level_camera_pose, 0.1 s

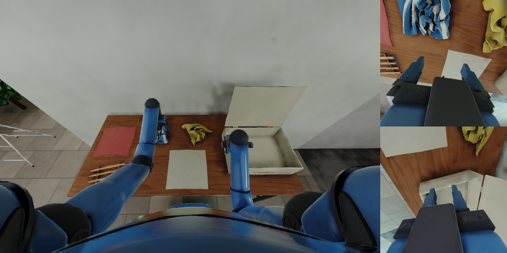R 218 688 353, 2 96 27, -4 -27 96, 40. L -203 701 502, 0 100 0, 100 0 4, 94. Base. Camera 948, 0 80 60, 100 0 0
R555672338502596527496473596040 L449675375500600500600500504094 B500500500

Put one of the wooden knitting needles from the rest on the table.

R555672339502596527496473596040 L450675376500600500600500504094 B486523487
